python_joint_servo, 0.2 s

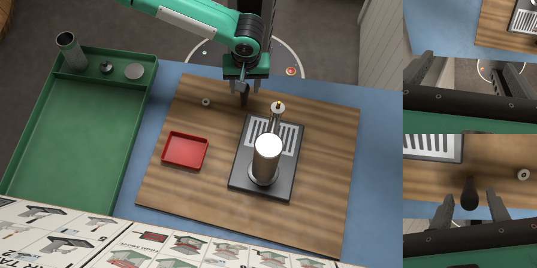R joints 79 0 -113 90 -103 67 -102, 458 110 901, 0 1 -100, 29 -96 -1, 50. L joints 135 -13 129 108 -130 -59 -68, 499 469 1219, 0 0 -100, 0 -100 0, 110. Torso joints 781. Camera 1019 225 1785, -41 -19 -89, -30 95 -6
right.servo_j([1.376, 0.007, -1.968, 1.578, -1.794, 1.173, -1.780])
right.gripper.move(0.050)
left.servo_j([2.357, -0.229, 2.249, 1.890, -2.274, -1.026, -1.183])
left.gripper.move(0.110)
torso.move(0.781)

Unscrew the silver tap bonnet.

right.servo_j([1.396, 0.026, -1.911, 1.621, -1.784, 1.235, -1.368])
